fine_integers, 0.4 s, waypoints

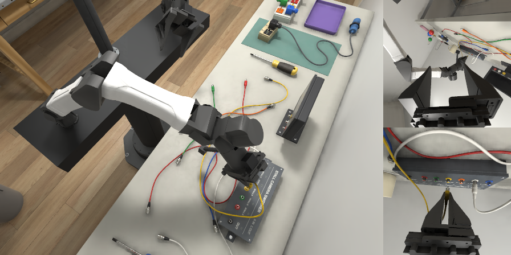R 666 -148 882, 76 -10 -65, 10 99 -4, 10. L 251 65 982, 53 -79 -31, 53 60 -60, 75. Camera 653 -348 1511, -30 36 -88, 81 58 -4
66642,-14772,88161,928,22735,-959,984,25056,6470,98163,2998,20331,-10974,7500

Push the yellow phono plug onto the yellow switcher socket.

66363,-14725,88361,1404,23463,-1083,0,25046,6461,98167,3003,20329,-10977,7500
